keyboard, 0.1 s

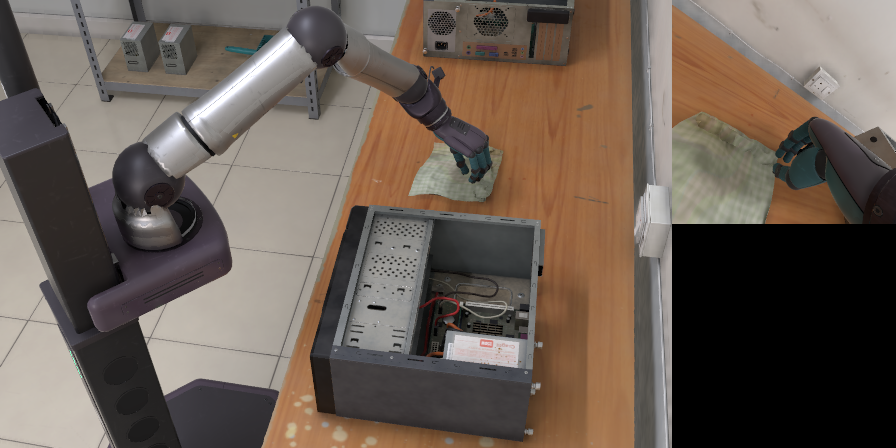R 201 1187 1383, 8 100 -4, 92 -8 -38, 8, tips 16 35 125, 21 58 126, 4 58 125, -13 59 122, -28 61 109. Camera 1252, -5 69 72, 100 7 0

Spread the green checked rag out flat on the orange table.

> a2 f11 w2 e1
